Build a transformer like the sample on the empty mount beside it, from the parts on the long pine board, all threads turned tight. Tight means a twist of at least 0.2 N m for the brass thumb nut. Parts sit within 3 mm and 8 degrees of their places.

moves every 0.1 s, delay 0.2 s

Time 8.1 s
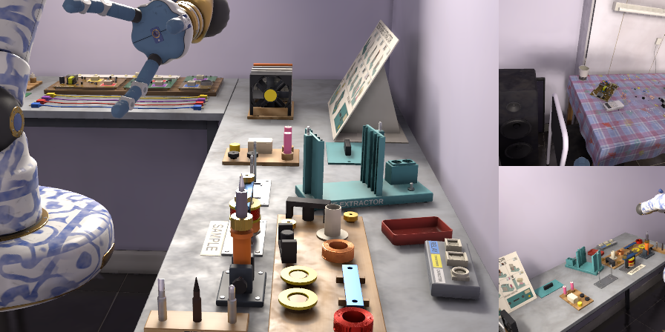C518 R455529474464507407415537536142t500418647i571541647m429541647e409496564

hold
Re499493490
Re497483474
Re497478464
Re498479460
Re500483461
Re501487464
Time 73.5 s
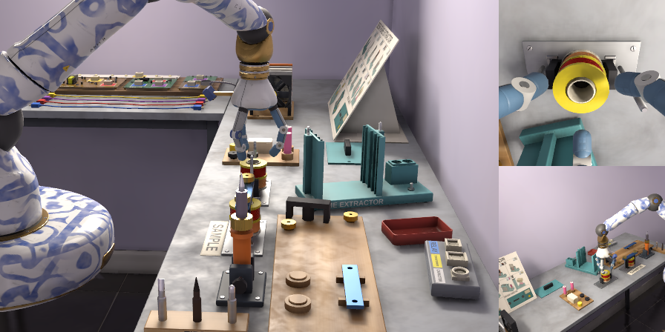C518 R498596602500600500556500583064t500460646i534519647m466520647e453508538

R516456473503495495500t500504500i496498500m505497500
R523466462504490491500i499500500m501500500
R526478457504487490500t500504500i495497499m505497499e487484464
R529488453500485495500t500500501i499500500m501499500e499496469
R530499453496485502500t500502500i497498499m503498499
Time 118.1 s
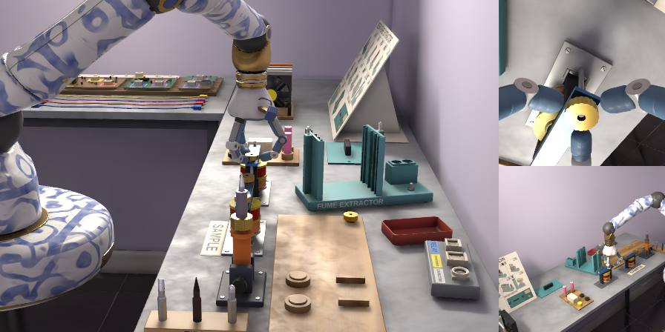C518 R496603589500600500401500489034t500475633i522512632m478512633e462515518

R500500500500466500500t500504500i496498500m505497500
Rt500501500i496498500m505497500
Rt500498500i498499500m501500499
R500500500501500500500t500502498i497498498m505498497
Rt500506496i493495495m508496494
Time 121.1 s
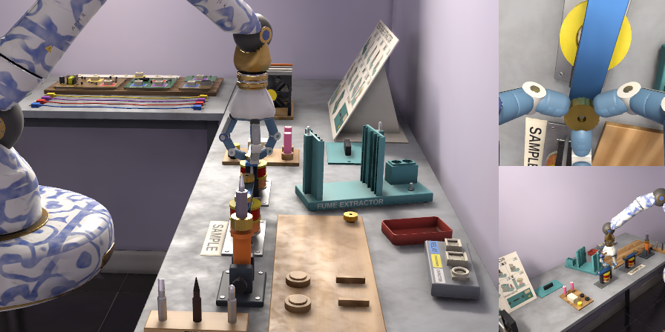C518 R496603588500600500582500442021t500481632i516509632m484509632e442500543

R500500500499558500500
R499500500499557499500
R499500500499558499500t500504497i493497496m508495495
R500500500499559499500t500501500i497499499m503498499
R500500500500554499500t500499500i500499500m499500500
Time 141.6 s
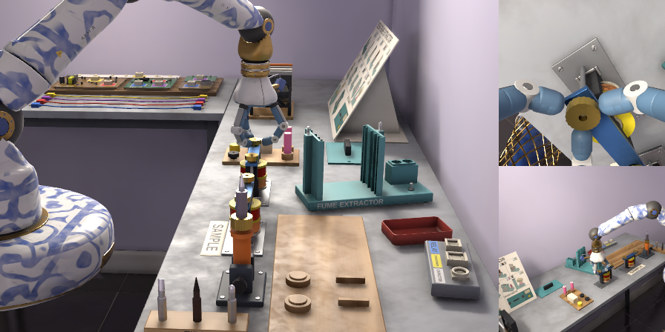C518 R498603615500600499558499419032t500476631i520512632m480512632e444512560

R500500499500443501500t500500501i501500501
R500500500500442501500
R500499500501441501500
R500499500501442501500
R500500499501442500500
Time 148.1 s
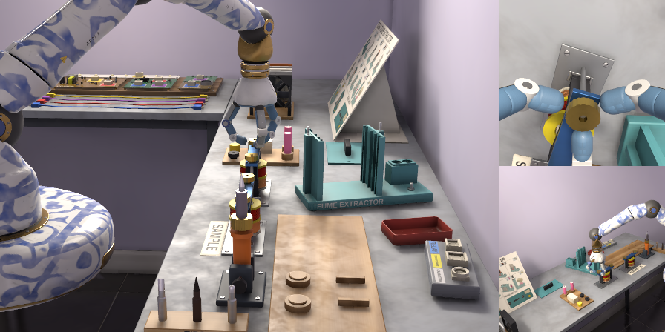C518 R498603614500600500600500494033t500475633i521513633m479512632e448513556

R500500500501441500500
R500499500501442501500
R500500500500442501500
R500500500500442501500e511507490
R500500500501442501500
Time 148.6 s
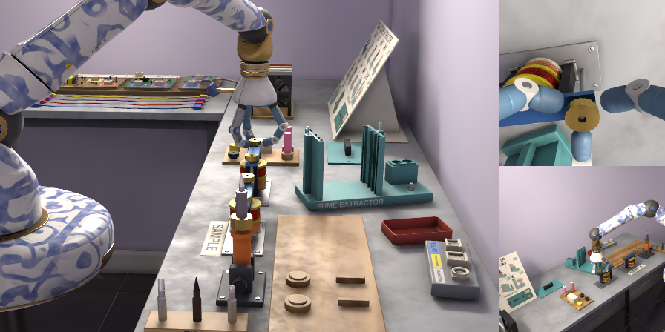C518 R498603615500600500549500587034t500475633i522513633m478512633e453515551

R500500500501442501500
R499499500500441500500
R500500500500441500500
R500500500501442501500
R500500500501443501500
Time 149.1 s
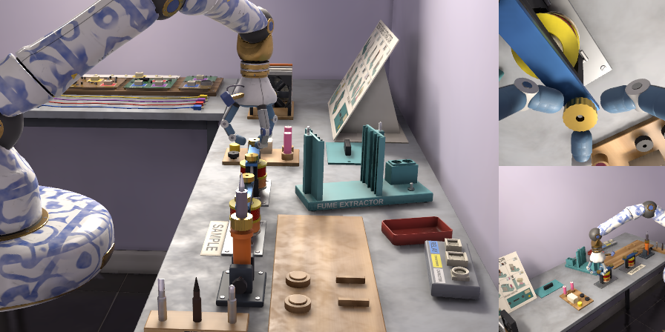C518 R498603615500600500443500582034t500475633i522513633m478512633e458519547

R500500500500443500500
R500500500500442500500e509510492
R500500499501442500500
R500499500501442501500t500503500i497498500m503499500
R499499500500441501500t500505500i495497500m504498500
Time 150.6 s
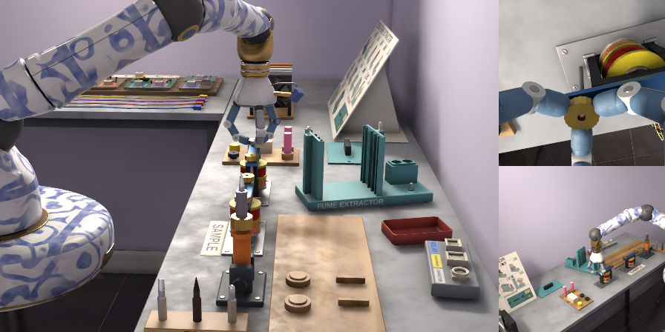C518 R498603614500600500413500450020t500481631i516509632m485509631e464525542

R500499500500558500500t500517488i477487480m522488481
R500499500500558500500t500518488i476486479m523487480
R500499500500558499500
R499499499499559500500
R499499499499558500500
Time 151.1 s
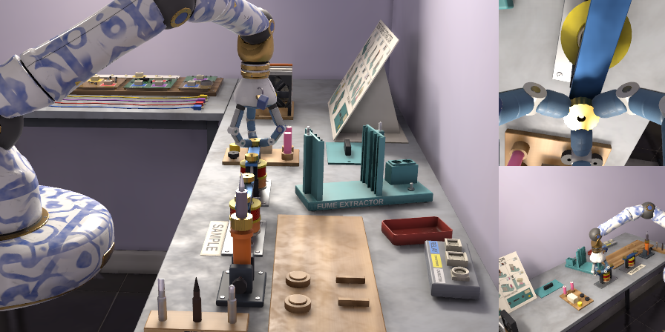C518 R498603615500600500417500556019t500482631i515509631m485508631e460520545

R500499499499558500500
R499499499500559499500
R499499499500559499500e492494505
R499499499500559500500
R499499499500558500500
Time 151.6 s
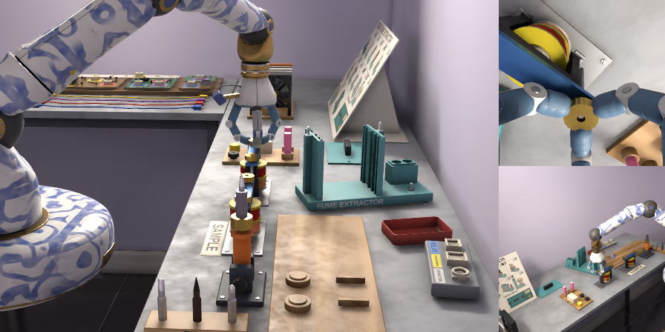C518 R498603615500600500514500599019t500482631i515509631m485508631e455516549

R499499499499558500500
R499499500499559500500
R499499500499558499500
R499499500500558499500
R499500500500558500500i477485480
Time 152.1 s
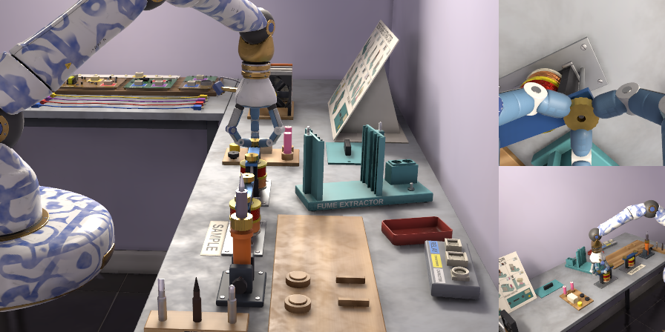C518 R498603615500600500595500531019t500482631i515509631m485508631e450514554

R499499500499559500500
R499499500499559499500
R499500500499558499500
R499500500500559500500
R499500500500558500500e493499507
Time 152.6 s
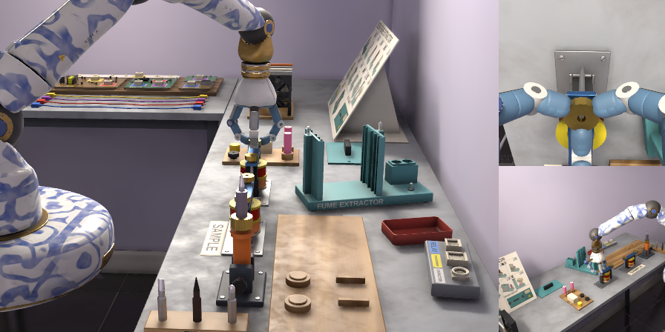C518 R498603614500600500570500428019t500482631i515509631m485508631e445513560

R499500500499558499500
R499500500499559499500t500513491i481488486m518490486
R500499500499558500500t500505497i493496496m507496496
R500500500499550500500t500499500i499500500m500500501
R500500500500509500500t500499500i500501500m499500500
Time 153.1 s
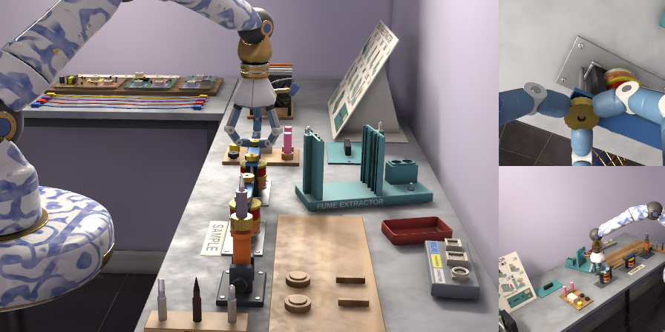C518 R498603614500600500466500406020t500481632i516508632m485509631e440513564

R500500500500465500500t500498499i500500499m499500499
R500500500500445500500t500498499i501500499m499501499
R500500500500441500500t500495500i504502499m496503499
R500500500501442501500t500495501i505502500m495504500
R500500500501442501500t500497501m496503501
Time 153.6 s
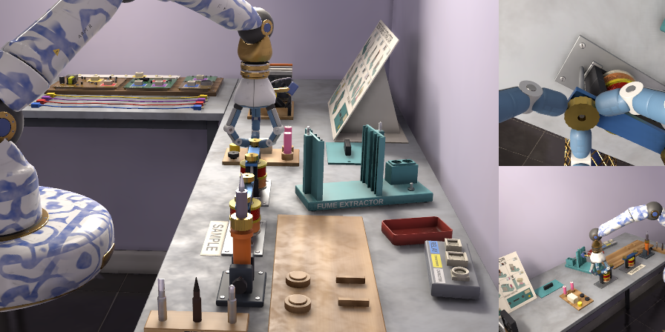C518 R498603615500600500517500401027t500478631i519511632m482510631e442512562

R500500499500442500500
R500499499500442500500e511501488
R500499500501442501500i500500501
R501500500501443501500
R500500500500443500500i499500500
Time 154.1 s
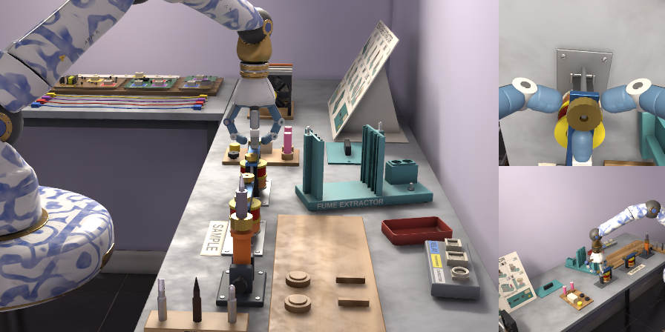C518 R498603614500600500596500471035t500474632i522513633m478513632e448513556

R500499500500442500500
R500499499500442501500
R500500500500443501500
R500500500501442501500
R500499500501442501500
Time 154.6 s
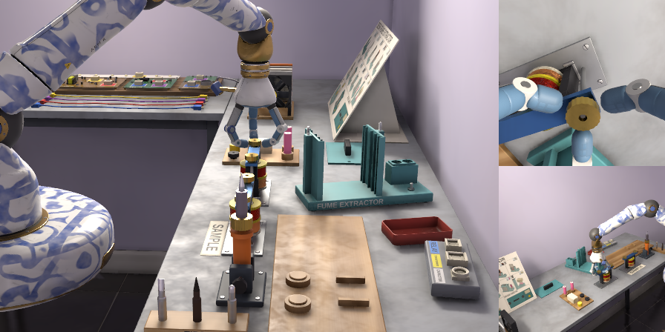C518 R498603615500600500569500573035t500474632i522513633m478513632e452515552

R500500500500442500500
R500500500500443500500
R500500500500442501500
R500500499500442501500e511509490
R500500500501443500500
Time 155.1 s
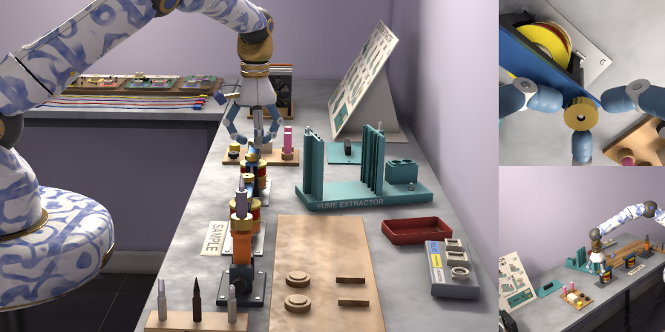C518 R498603614500600500465500594035t500474632i522513633m478513632e457518548

R500499500501442500500t500503500i498498500m502499500
R499499500500442500500t500505500i496497500m504497500
R500500500500447500500i496497500
R500500500500467501500t500504500i496498500m504497500
R500499500500488500500t500503500i495498500m504498500
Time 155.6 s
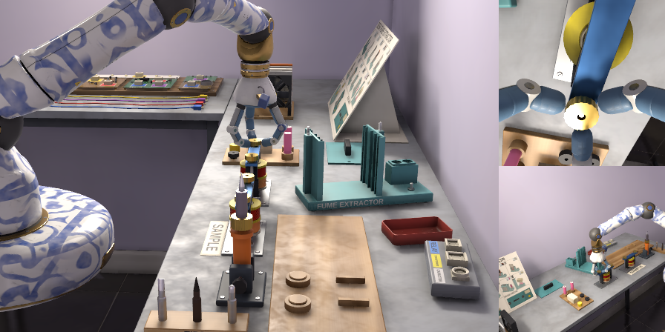C518 R498603614500600500401500514027t500479632i519510633m481511632e462522543

Rt500498500i499500500m502499500
Rt500505496i490494493m509495494
Rt500513491i481489484m519490485
Rt500515491i480488483m520489484
Rt500512493i483489487m517491487
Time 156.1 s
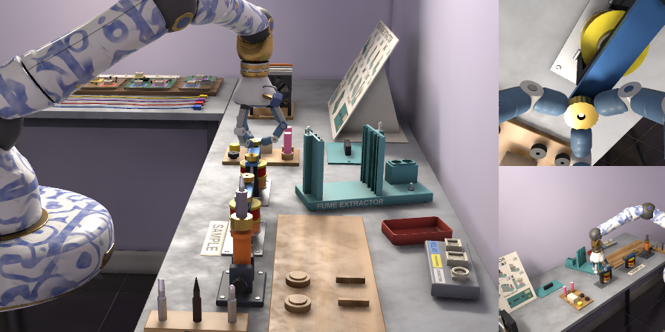C518 R498603614500600500400500503022t500480631i516509632m484509632e462522543

hold
Ri484489487
R501498499m515490488
Rt500514491i482487485m518489485
Rt500515490i480486483m520487483
Rt500517488i478485480m522486480
hold
R501498499500513500500
R501498499500535500500i479485480
R501498500500550500500
R501498499500555500500
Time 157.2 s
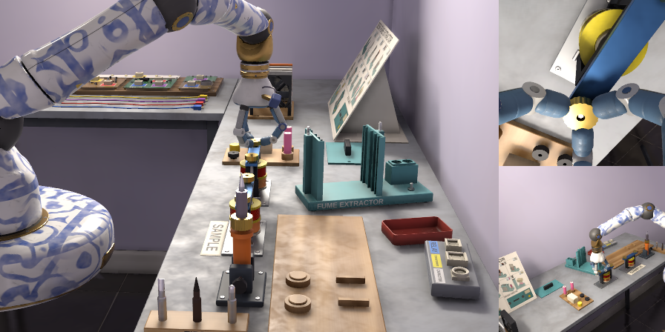C518 R498603614500600500402500518020t500481631i515508631m486510631e461521544

R501497499500556500500m520484481e494494504
R501497499500555500500
R500498498500556500500
R500498498499556499500
R500497498499555500500i477489481m520484481
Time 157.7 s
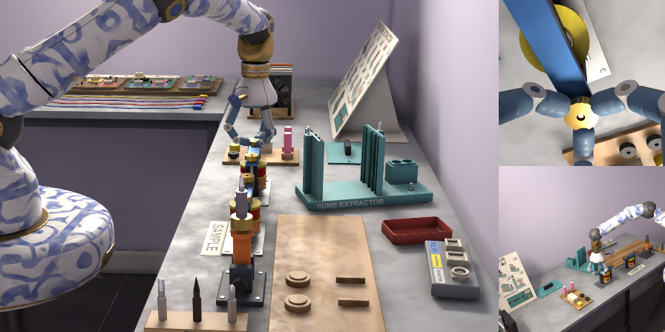C518 R498603615500600500465500594020t500481631i516507631m486510631e457518547

R500497498500556500500
R500498498500551500500
R500498498500542500500
R499497498499536500500
R499497499499534499500i476490480m519483481
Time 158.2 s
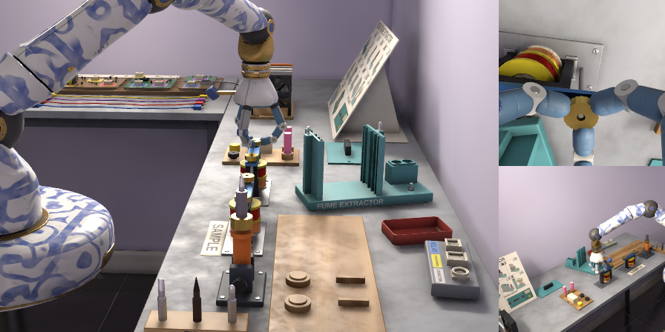C518 R498603615500600500559500581020t500481631i516506631m486510631e453515552

R499497499500534499500
R499497499500534500500
R499497499500534500500
R499498499500533499500
R499497499500533499500e496497502
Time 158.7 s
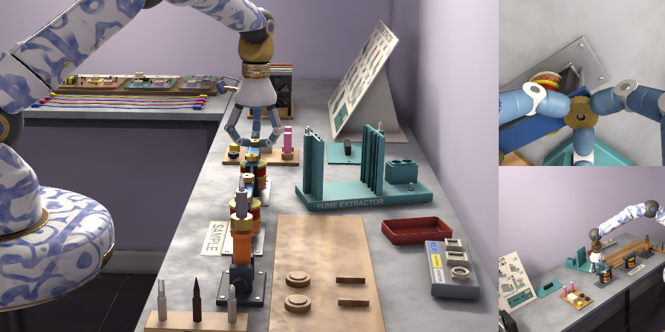C518 R498603615500600500596500529020t500481631i517506631m486510631e450514555

R499497499500534500500i475492480m517481480
R499497499500530500500
R499497499500520500500
R499497500500514500500
R500499500500498500500i474494480
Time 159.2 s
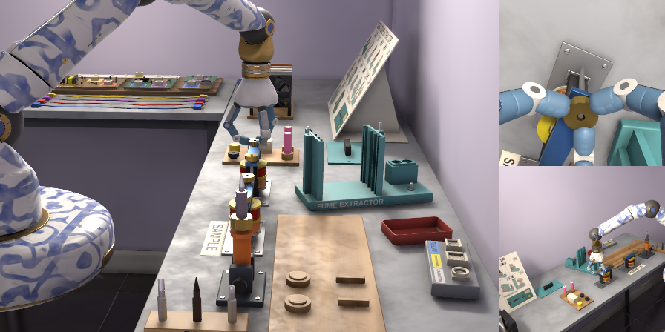C518 R498603614500600500596500473020t500481631i517505631m487510631e448513556

hold
hold
R499499499i474494481m517480480
hold
Rt500513492i481492487m516487486
R499499499500500500500t500505497i492498496m506494496
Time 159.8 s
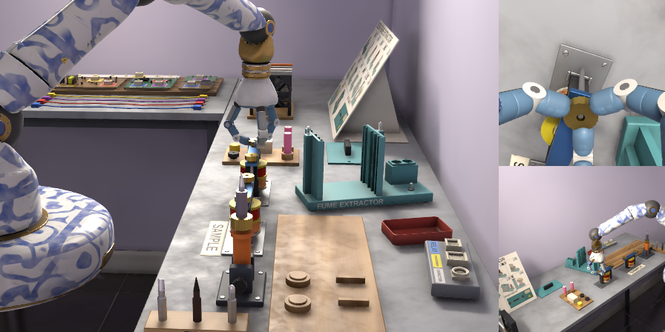C518 R498603614500600500596500473019t500481631i516506631m486509631e448513556

R499499499500499500500t500499500i499500500m501500500
R500500500500498500500t500499500i500501500m499500500
R500498499500498500500t500498500i500501500m498500500
R499487497t500498499i501501499m498500499
R499475495500497500500t500494500i504504499m494502499
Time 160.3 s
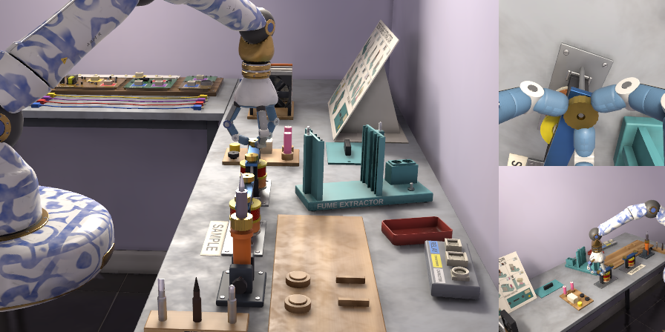C518 R498603614500600500597500475024t500479632i519506632m485511632e448513556

R499472490500483500500t500496500i504505499m494502500
R499476485500467500500t500497501i503505501m495502501
R499484484500458500500
R498490485500454500500i500502501
R499494486500452501500m499500501
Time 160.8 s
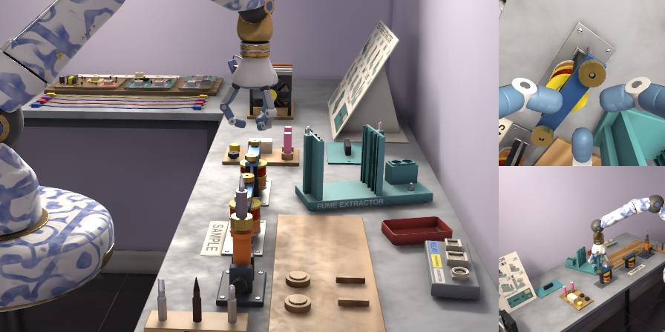C518 R498591608500600500598500518035t500474632i523512632m479513632e446506549

R499496485500451501500
R498497484500451501500
R498498484500451500500
R499500484500451500500
R499502485500452501500
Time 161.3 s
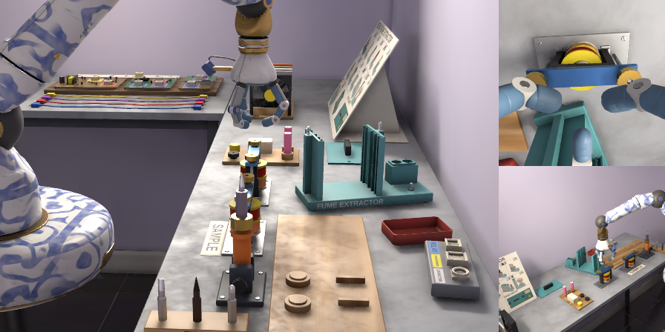C518 R497589600500600500543500590036t500474632i522513632m478513633e447503539

R498504486500452501500
R498507485500452500500e508502481
R499516484500458500500
R499524484500466501500t500503500i498499500m503499500
R499526490500481501500t500505500i496498500m504497500
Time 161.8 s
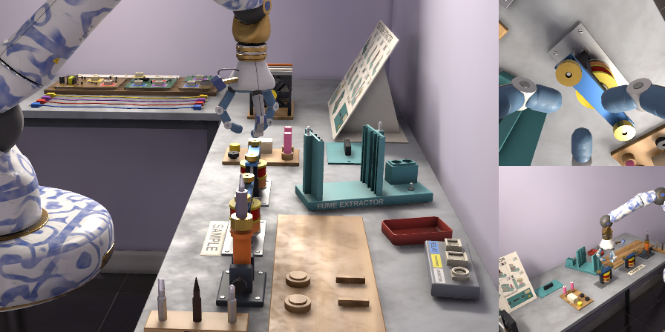C518 R496593591500600500458500591036t500474632i522513632m478513633e450503529

R499524495i496498500m504497500
R499515499t500504500i496498500m504497500
Ri496498500m505498500
Rt500498500i496498500m500501500
Ri496498500
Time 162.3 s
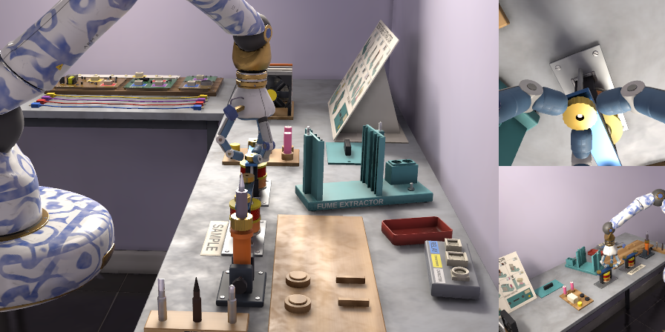C518 R496603589500600500443500582025t500479632i518510632m482510633e454506528

Ri496497500m499500499
Rt500507497i492495494m511494494
Rt500513493i485492488m518489488
Rt500514492i484491486m519489486
R501499499500503500500t500513492i483491486m518489486
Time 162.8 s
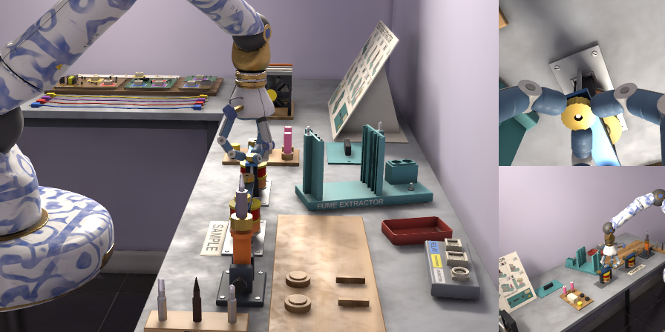C518 R496603589500600500443500582021t500479632i514508632m484510632e454506528

R501499499500521499500
R500499499500540499500t500514492i482490485m519488485
R500499499500548500500t500515490i480489482m521487482
R500499499500550500500t500517489i478488480m523485480
R500499499500550499500t500518488i477487478m524484478
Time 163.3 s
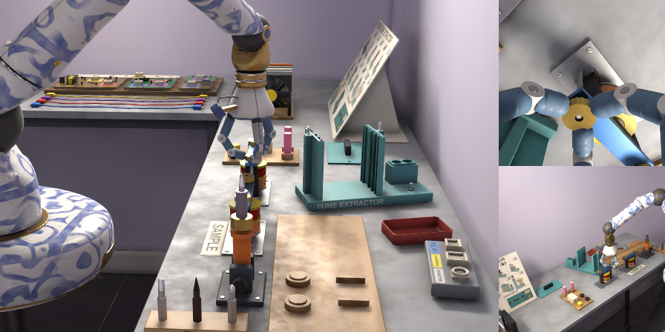C518 R496603589500600500490500599021t500480631i514508632m484510632e451504531

R500499498499548499500
R500499498499542500500
R500499498500537500500
R499499498500534499500
R499499498499534499500
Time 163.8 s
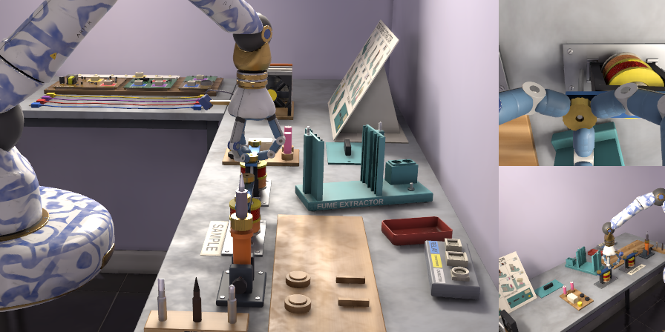C518 R496603589499600500566500575021t500481632i514508632m485511632e447502536

R499499498499533500500
R499499498500533500500
R498499498500533499500
R498499498499533499500
R498499498499534500500i475489479
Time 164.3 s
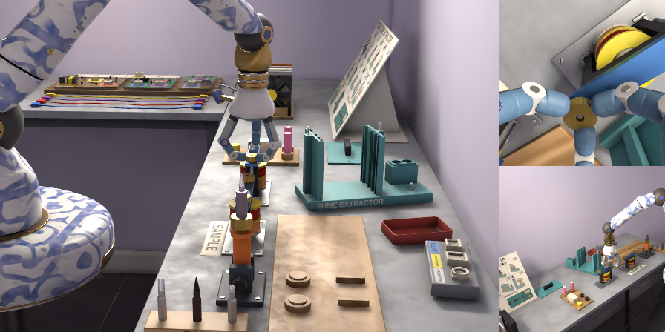C518 R496603589500600501597500523021t500481632i516507632m486512632e444501540

R498499498499532500500
R498499498499524499500i473491478m519480478
R498499498499516499500
R498499498499512500500
R497499499499512500500i472493478m517478478
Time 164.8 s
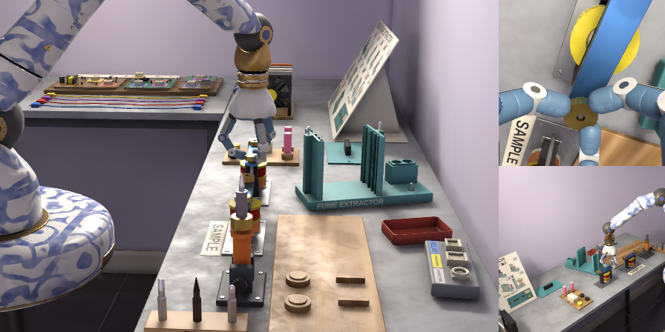C518 R497603589500600501597500475020t500481631i517505631m489514632e442500542

R499499499500499500500
Ri471494478m517477478
R499499499
hold
Rt501517487i472495479m517476478
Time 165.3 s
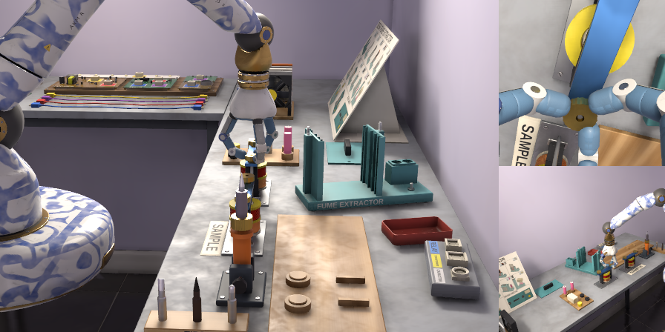C518 R497603589499600501596501472020t500481632i516505632m488514632e442500543

hold
R499499499499504499500
R499499499498509499500
R499499499499511499500
R499499499499511499500t501517487i471496479m517475477
R499499499499507499500
hold
